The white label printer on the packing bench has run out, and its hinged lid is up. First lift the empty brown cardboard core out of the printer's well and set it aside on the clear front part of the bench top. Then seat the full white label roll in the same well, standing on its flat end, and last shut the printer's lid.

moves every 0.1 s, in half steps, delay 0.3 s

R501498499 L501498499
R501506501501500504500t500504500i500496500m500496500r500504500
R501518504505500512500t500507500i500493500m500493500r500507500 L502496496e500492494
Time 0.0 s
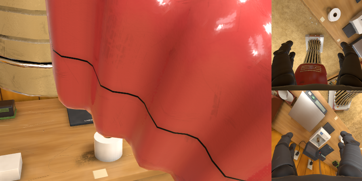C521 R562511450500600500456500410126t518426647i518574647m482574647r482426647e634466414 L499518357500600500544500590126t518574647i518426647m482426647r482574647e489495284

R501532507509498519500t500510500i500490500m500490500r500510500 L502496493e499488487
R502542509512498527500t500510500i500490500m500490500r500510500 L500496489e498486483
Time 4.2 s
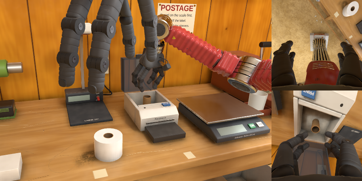C521 R515578470484597521420500440046t518469647i518531647m482531647r482469647e596554437 L495518325500600500544500590126t518574647i518426647m482426647r482574647e487480247

R500522506
R498538510t500503500i500497500m500497500r500503500
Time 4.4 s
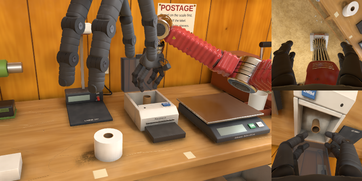C521 R515578471484597521420500440046t518469647i518531647m482531647r482469647e596554437 L495518325500600500544500590126t518574647i518426647m482426647r482574647e487480247

R498544510t500507500i500494500m500494500r500506500
R498542507t500510500i500490500m500490500r500510500
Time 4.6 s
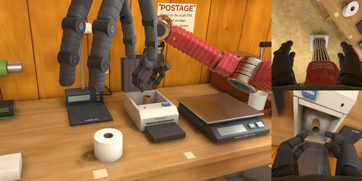C521 R515579471484597521420500440046t518469647i518531647m482531647r482469647e596554437 L495518325500600500544500590126t518574647i518426647m482426647r482574647e487480247

R500532503t500506500i500495500m500495500r500505500
R501522499t500506500i500495500m500495500r500505500
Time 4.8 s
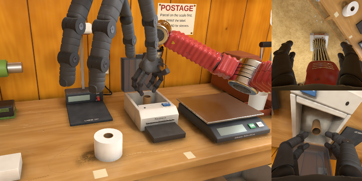C521 R514584472484597521420500440043t518471647i518530647m482530647r482470647e596555436 L495518325500600500544500590126t518574647i518426647m482426647r482574647e487480247

R501508499t500502499
Rt500505498i500492498m500493498r500507498
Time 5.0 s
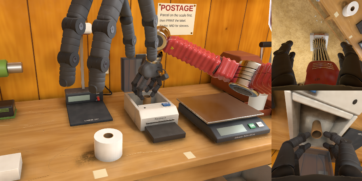C521 R514589473485597521420500440031t518477647i518524647m482524647r482476647e597557436 L495518325500600500544500590126t518574647i518426647m482426647r482574647e487480247

Rt500508497i500488496m500488496r500512496
Rt500509497i500486495m500488496r500512496
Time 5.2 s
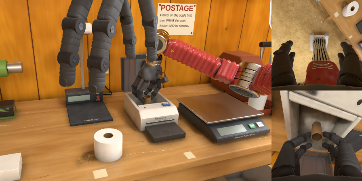C521 R514591473484597521420500440028t518479647i518523647m482523647r482477647e597558436 L495518325500600500544500590126t518574647i518426647m482426647r482574647e487480247

Rt500510497m500491497r500509497
Ri500486496
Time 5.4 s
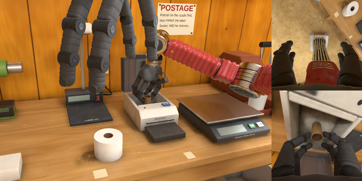C521 R514591473484597521420500440026t518480646i518522647m482519646r482481646e597558436 L495518325500600500544500590126t518574647i518426647m482426647r482574647e487480247

hold
Ri500487496
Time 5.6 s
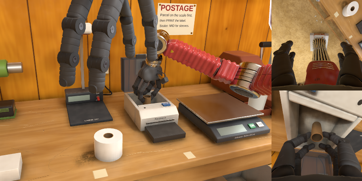C521 R514591473484597521420500440025t518480646i518521646m482511643r482489643e597558436 L495518325500600500544500590126t518574647i518426647m482426647r482574647e487480247

Rt500508498i500488497m500501501r500499501
Rt500507498i500489497m500502501r500498501
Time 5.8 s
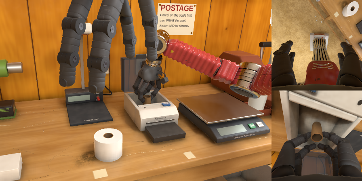C521 R514591473484597521420500440024t518481646i518521646m482509642r482491642e597558436 L495518325500600500544500590126t518574647i518426647m482426647r482574647e487480247

Ri500490497m500503501r500497501
Rt500505499i500492498m500505502r500495502
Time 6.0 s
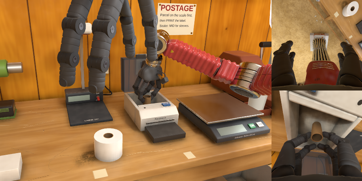C521 R514591473484597521420500440024t518481646i518521646m482509642r482491642e597558436 L495518325500600500544500590126t518574647i518426647m482426647r482574647e487480247

Rt500504499i500494498m500505502r500495502
R503494500m500505502r500495502
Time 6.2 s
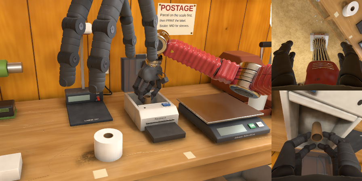C521 R514591473484597521420500440025t518480646i518521647m482510643r482490643e597558436 L495518325500600500544500590126t518574647i518426647m482426647r482574647e487480247

R503476500t500504499i500495499
R501452499
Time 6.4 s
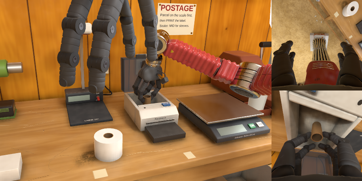C521 R514591473484597521420500440025t518480647i518521647m482512644r482488644e597558436 L495518325500600500544500590126t518574647i518426647m482426647r482574647e487480247

R499426496
R495408491
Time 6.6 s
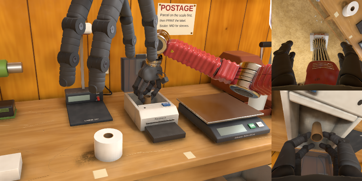C521 R514590473485597521420500440025t518480647i518521646m482515645r482485645e597558436 L495518325500600500544500590126t518574647i518426647m482426647r482574647e487480247

R476416474500496500500e467458503
R452436449500494500500e456456500
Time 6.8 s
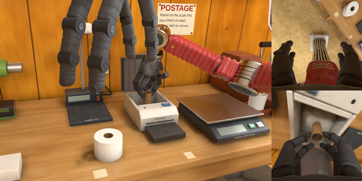C521 R514584473484597521420500440026t518480647i518522647m482516645r482484645e597557436 L495518325500600500544500590126t518574647i518426647m482426647r482574647e487480247

R436466431500492500500e451466494
R427488424500490500500
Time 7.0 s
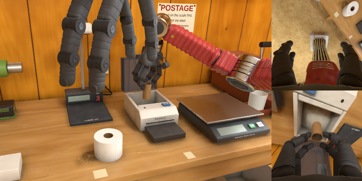C521 R513574472484596521420500439026t518480647i518522647m482516645r482484645e594553437 L495518325500600500544500590126t518574647i518426647m482426647r482574647e487480247

R424498421500490500500
R427500421499490501500
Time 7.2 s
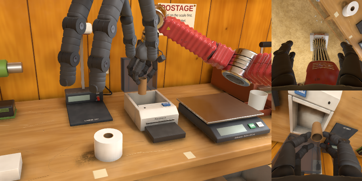C521 R507569465484596521422500437026t518480647i518522647m482516645r482484645e590548437 L495518325500600500544500590126t518574647i518426647m482426647r482574647e487480247

R427500421499490501500t500503499m500501500r500499500
R424500421500490500500
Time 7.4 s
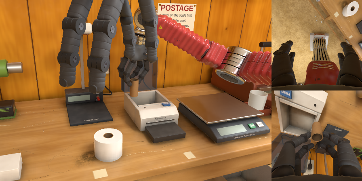C521 R498569457483597520425500434026t518480647i518522647m482516645r482484645e583546435 L495518325500600500544500590126t518574647i518426647m482426647r482574647e487480247

R424500421500490500500
R424500418500490503500t500505499i500493498m500499500r500501500
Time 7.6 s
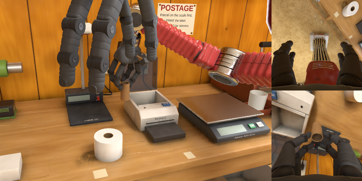C521 R490569448482597519427500432026t518480647i518522647m482516645r482484645e576546432 L495518325500600500544500590126t518574647i518426647m482426647r482574647e487480247

R425500419501492501500t500506498i500492497m500497499r500503499
R425500419500492500500
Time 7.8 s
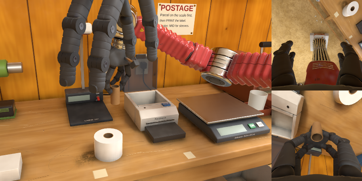C521 R481570440482597518430500429026t518480647i518522647m482517645r482483645e569546428 L495518325500600500544500590126t518574647i518426647m482426647r482574647e487480247

R427500421500490500500t500505498m500499499r500501499
R427500421501490501500i500493498
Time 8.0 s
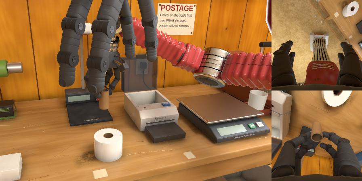C521 R473570431481597517432500427026t518480647i518522647m482516645r482484645e562545423 L495518325500600500544500590126t518574647i518426647m482426647r482574647e487480247

R429510424500490503500m500501500r500499500
R432524427500488503500t500506498i500491498m500499500r500501500
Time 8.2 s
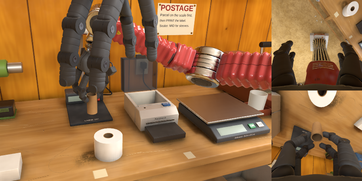C521 R464570422481597516435500424025t518480647i518522646m482514645r482486645e554543417 L495518325500600500544500590126t518574647i518426647m482426647r482574647e487480247

R446548441t500508498i500488497m500495499r500505499
R463564460501496501500t500509497i500487496
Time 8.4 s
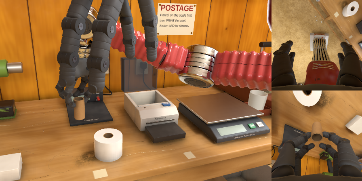C521 R456571414480597516437500422025t518480647i518522646m482515644r482485644e547541410 L495518325500600500544500590126t518574647i518426647m482426647r482574647e487480247

R481566479t500508497i500488496
R495554491t500506498i500491497m500501500r500499500
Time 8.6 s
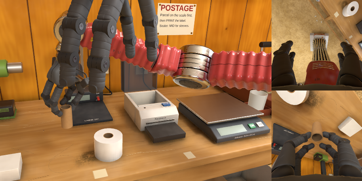C521 R449575406479597515441500419025t518480647i518522646m482514644r482486644e541540402 L495518325500600500544500590126t518574647i518426647m482426647r482574647e487480247

R501528499t500504498i500493498m500504501r500496501
Rt500503499i500495499m500506502r500494502
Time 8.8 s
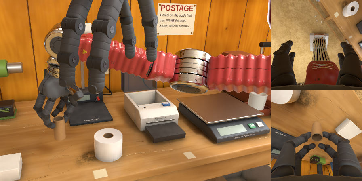C521 R445583402479597515442500419025t518481647i518521647m482511644r482489644e538541397 L495518325500600500544500590126t518574647i518426647m482426647r482574647e487480247

Rm500505502r500495502
R501496499t500505498i500493498m500501500r500499500
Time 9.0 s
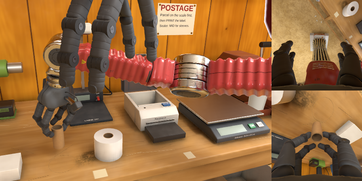C521 R445588402479597515442500419025t518480647i518521647m482511644r482489644e538544396 L495518325500600500544500590126t518574647i518426647m482426647r482574647e487480247

R501498499t500507498i500490497m500497499r500503499
R501506499
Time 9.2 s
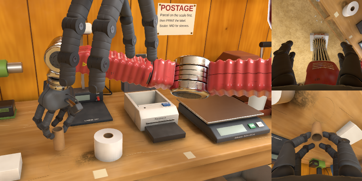C521 R445589402479596515442500419026t518480647i518521647m482514645r482486645e538545396 L495518325500600500544500590126t518574647i518426647m482426647r482574647e487480247

R501518499t500509498i500487496m500495498r500505498
R500520500t500508498i500488496
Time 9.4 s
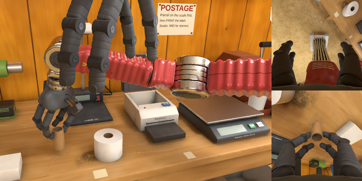C521 R445589402479596515442500419025t518480646i518522647m482515645r482485645e538545396 L495518325500600500544500590126t518574647i518426647m482426647r482574647e487480247

R500516500t500506498i500490497m500498499r500501499
R501510499t500502499i500496499m500501501r500499501
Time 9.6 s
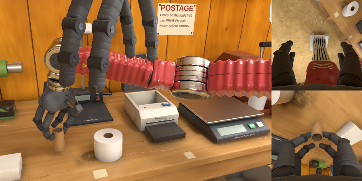C521 R445590402479597515442500419025t518480646i518521647m482513644r482487644e539546396 L495518325500600500544500590126t518574647i518426647m482426647r482574647e487480247

R503508497t500499500i500501500m500502501r500498501
Rm500503501r500497501
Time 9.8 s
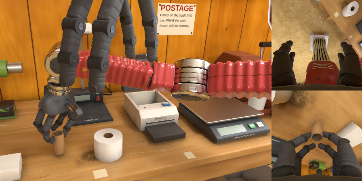C521 R445593402479596515442500419025t518481647i518521647m482511643r482489643e539547396 L495518325500600500544500590126t518574647i518426647m482426647r482574647e487480247

Rt500499500i500501500
Ri500501500m500503501r500497501
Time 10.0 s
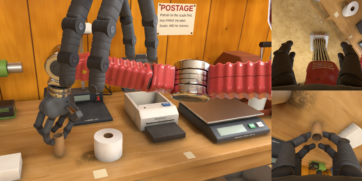C521 R445594402479597515442500419026t518480647i518521647m482511644r482489644e539547395 L495518325500600500544500590126t518574647i518426647m482426647r482574647e487480247

Rt500498499i500502499m500504500r500497500
Rt500494500i500506500m500509501r500491501
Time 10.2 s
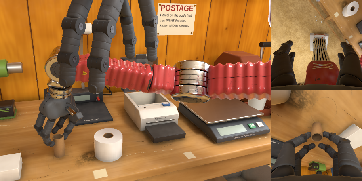C521 R445595402479597515442500419028t518479647i518523647m482513644r482487644e539548395 L495518325500600500544500590126t518574647i518426647m482426647r482574647e487480247

Rt500494500i500506500m500511501r500489501
Ri500504500m500510502r500490502
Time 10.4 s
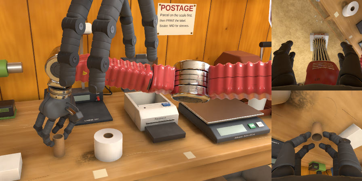C521 R445595402479596515442500419029t518478647i518523647m482514645r482486644e539548396 L495518325500600500544500590126t518574647i518426647m482426647r482574647e487480247

Rt500501500i500499500m500505501r500495501
R503480500t500498500i500501500m500506501r500494501
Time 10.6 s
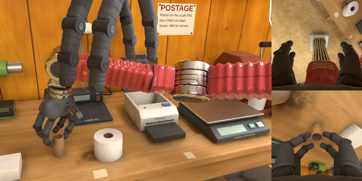C521 R445595402479596515442500419035t518475647i518526646m482518645r482482645e539548396 L495518325500600500544500590126t518574647i518426647m482426647r482574647e487480247

R503458500t500494500i500504500m500508501r500492501
R513434499t500490500i500509500m500511500r500489500
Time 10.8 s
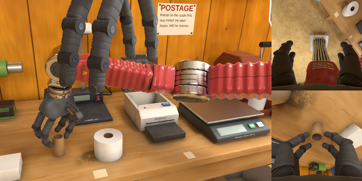C521 R445595402479596515442500419040t518473647i518529647m482525646r482475646e539548396 L495518325500600500544500590126t518574647i518426647m482426647r482574647e487480247

R526420498t500489500i500511500m500512500r500488500
R551436499499500499500t500489500i500512500m500512500r500488500
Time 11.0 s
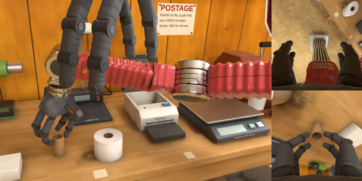C521 R445592402479596515442500419039t518473647i518528647m482527646r482473646e539547396 L495518325500600500544500590126t518574647i518426647m482426647r482574647e487480247

R578470496497500497500t500489500i500512500m500512500r500488500
R596496495t500489500i500512500m500512500r500488500e559552560
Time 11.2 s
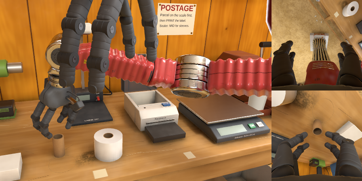C521 R447585402478596515442500419051t518466647i518533647m482533647r482467647e539545397 L495518325500600500544500590126t518574647i518426647m482426647r482574647e487480247

R603504497497500497500t500489500i500512500m500512500r500488500e566544562
R605508496t500490500i500510500m500510500r500490500e571526565
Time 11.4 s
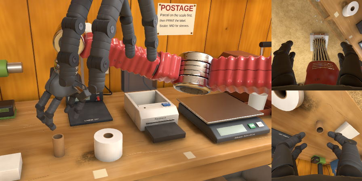C521 R453579401479597515442500419064t518459647i518540647m482540647r482460647e542544402 L495518325500600500544500590126t518574647i518426647m482426647r482574647e487480247

R602510495499500496500e571512562
R586508496497500494500e560500550
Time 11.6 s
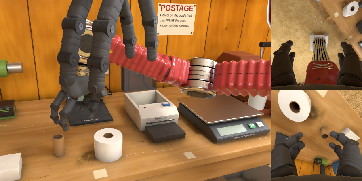C521 R463579401479597514442499419078t518453647i518547647m482547647r482453647e548549409 L495518325500600500544500590126t518574647i518426647m482426647r482574647e487480247

R570508496e548502537
R544504497
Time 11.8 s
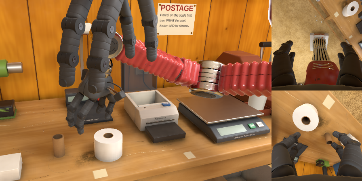C521 R474580401479597514442499419091t518446647i518553647m482553647r482447647e556553416 L495518325500600500544500590126t518574647i518426647m482426647r482574647e487480247

R521502499
hold
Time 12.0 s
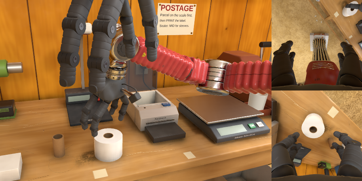C521 R483581400481597514442500419094t518445647i518555647m482555647r482445647e563553422 L495518325500600500544500590126t518574647i518426647m482426647r482574647e487480247

R501498499
hold
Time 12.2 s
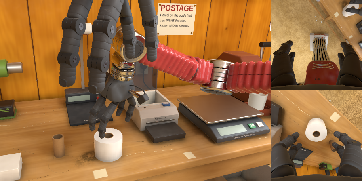C521 R487581400481597514442500419094t518444647i518555647m482555647r482445647e567553424 L495518325500600500544500590126t518574647i518426647m482426647r482574647e487481247

R500506500
R494526505
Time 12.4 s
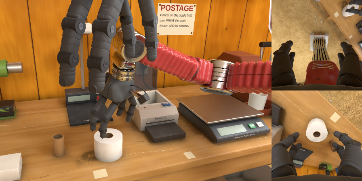C521 R487581400481597513442500419094t518444647i518555647m482555647r482445647e567553425 L495518325500600500544500590126t518574647i518426647m482426647r482574647e487481247

R490542507t500506500i500497500m500497500r500503500
R490544507t500509500i500494500m500494500r500506500
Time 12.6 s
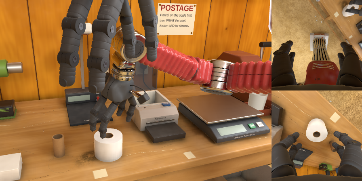C521 R487582400482597513442500419094t518444647i518555647m482555647r482445647e567553425 L495518325500600500544500590126t518574647i518426647m482426647r482574647e487480247

R491538505t500512500i500491500m500491500r500509500
R496534504t500509500i500489500m500489500r500511500
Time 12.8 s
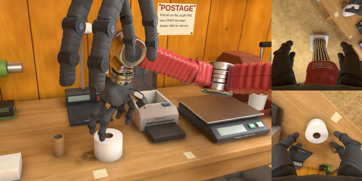C521 R486586401482597513442500419094t518445647i518555647m482555647r482445647e567555424 L495518325500600500544500590126t518574647i518426647m482426647r482574647e487480247

R500522500i500488500m500488500r500512500
R501510499t500494500i500499500m500499500r500501500
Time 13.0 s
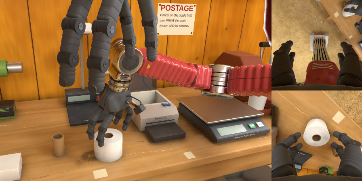C521 R485591402482597513442500419084t518451647i518551647m482552647r482449647e568557424 L495518325500600500544500590126t518574647i518426647m482426647r482574647e487481247

Rt500499500i500493500m500494500r500506500
Rt500506500i500486499m500486499r500514499
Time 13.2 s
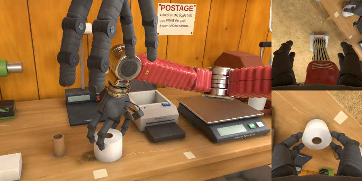C521 R484594402482597513442500419074t518456647i518546647m482545647r482455647e568558423 L495518325500600500544500590126t518574647i518426647m482426647r482574647e487481247

Rt500511499i500480498m500481498r500520498
hold
